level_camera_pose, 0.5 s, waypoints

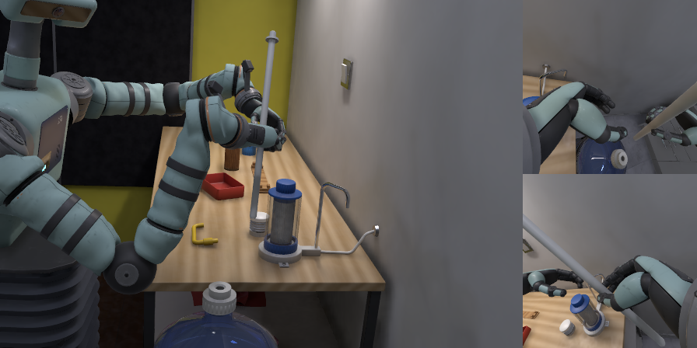R 21 291 1106, 1 46 89, 100 4 -3, 8, tips 12 28 104, 18 49 105, 3 50 105. L 31 296 1195, -8 32 -94, -91 -42 -6, 37, tips 13 -15 104, 18 -64 105, 4 -64 105. Base. Camera 640, 2 31 95, 100 -7 0
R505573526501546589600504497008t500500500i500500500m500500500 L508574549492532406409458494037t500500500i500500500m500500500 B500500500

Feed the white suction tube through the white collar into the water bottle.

R505573526501546589600504497000t502520492i499484493m500495498 L508574548492532406409458494037 B501402432
